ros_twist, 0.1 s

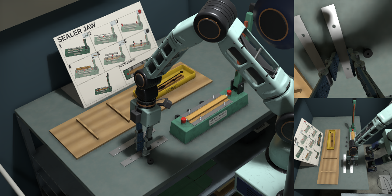R 460 234 23, 0 18 -98, -100 -1 0, 25. Base. Camera -523 875 1151, 65 -45 -61, -61 -79 -8

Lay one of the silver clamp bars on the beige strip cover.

twist: {linear: {x: -0.005, y: -0.001, z: 0.007}, angular: {x: 0.00, y: 0.00, z: 0.08}}
gripper: {position: 0.014}
cmd_vel: {linear: {x: 0.000, y: 0.000}, angular: {z: 0.00}}
